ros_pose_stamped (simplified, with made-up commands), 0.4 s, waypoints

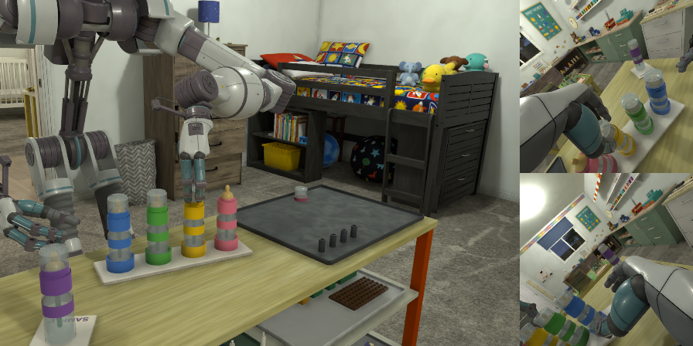R 496 -307 103, 65 72 -25, 74 -67 0, 73, tips 21 11 153, 30 105 155, 6 104 154. L 618 -57 169, 0 0 -100, -83 56 0, 37, tips 21 -27 153, 30 -82 155, 6 -86 154. Base. Camera 1442 -705 509, -66 70 -27, 72 69 4
right_pose: {position: {x: 0.4956, y: -0.3071, z: 0.1032}, orientation: {x: -0.722, y: -0.320, z: -0.560, w: 0.251}}
right_gripper: {position: 0.0729}
right_thumb: {thumb_x: 0.0215, thumb_y: 0.0112, thumb_z: 0.1530}
right_index: {index_x: 0.0297, index_y: 0.1045, index_z: 0.1545}
right_middle: {middle_x: 0.0059, middle_y: 0.1044, middle_z: 0.1542}
left_pose: {position: {x: 0.6177, y: -0.0568, z: 0.1687}, orientation: {x: 0.470, y: -0.883, z: -0.001, w: 0.000}}
left_gripper: {position: 0.0368}
left_thumb: {thumb_x: 0.0214, thumb_y: -0.0267, thumb_z: 0.1533}
left_index: {index_x: 0.0304, index_y: -0.0821, index_z: 0.1548}
left_middle: {middle_x: 0.0056, middle_y: -0.0857, middle_z: 0.1537}
base: {forward: 0.0000, left: 0.0000, turn_left: 0.000}

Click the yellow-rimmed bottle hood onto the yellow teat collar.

right_pose: {position: {x: 0.4956, y: -0.3069, z: 0.1030}, orientation: {x: -0.722, y: -0.320, z: -0.560, w: 0.251}}
right_thumb: {thumb_x: 0.0213, thumb_y: 0.0108, thumb_z: 0.1535}
right_index: {index_x: 0.0300, index_y: 0.1051, index_z: 0.1545}
right_middle: {middle_x: 0.0059, middle_y: 0.1048, middle_z: 0.1542}
left_pose: {position: {x: 0.6184, y: -0.0559, z: 0.1873}, orientation: {x: 0.472, y: -0.881, z: -0.001, w: 0.000}}
left_gripper: {position: 0.0539}
left_thumb: {thumb_x: 0.0213, thumb_y: -0.0192, thumb_z: 0.1529}
left_index: {index_x: 0.0292, index_y: -0.0961, index_z: 0.1547}
left_middle: {middle_x: 0.0055, middle_y: -0.0969, middle_z: 0.1540}
